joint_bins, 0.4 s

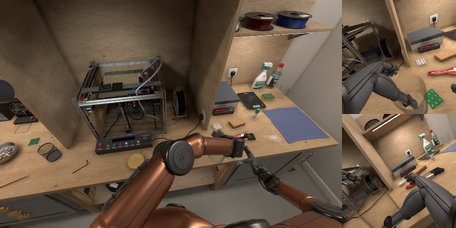R joints 91 87 42 70 48 52 -70, 418 -456 108, 57 82 -12, 82 -57 0, 81, tips 12 -31 89, 18 110 89, 3 111 91, -10 111 88. L joints -40 97 32 53 71 -58 -38, 465 -370 195, 17 -44 -88, -93 -38 1, 81, tips 13 8 104, 18 -88 105, 3 -85 106, -10 -89 101. Torso joints 231. Camera 60 -14 871, 69 -11 -72, -16 -99 0

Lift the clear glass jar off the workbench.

128 128 128 128 128 128 128 255 128 128 128 128 128 128 128 128 128 128 128 128 145 90 127 183 126 121 142 255 128 129 128 128 128 128 128 128 128 128 128 129 128
